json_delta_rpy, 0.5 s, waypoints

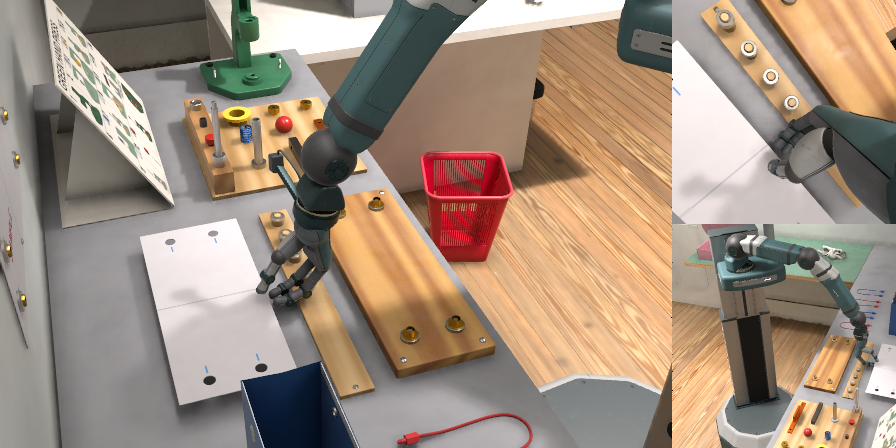R 467 518 20, 39 66 -65, -29 -58 -76, 17, tips 15 31 124, 24 63 125, 6 63 125. Base. Camera -135 1216 811, 46 -66 -59, -82 -57 0

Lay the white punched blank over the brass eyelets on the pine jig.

{"arm": {"position": {"x": 8.8, "y": 11.5, "z": -5.8}, "grip": 0.17, "thumb": {"thumb_x": 0.1, "thumb_y": -0.2, "thumb_z": 0.0}, "index": {"index_x": -0.2, "index_y": 0.2, "index_z": -0.2}, "middle": {"middle_x": 0.0, "middle_y": 0.2, "middle_z": 0.2}}}
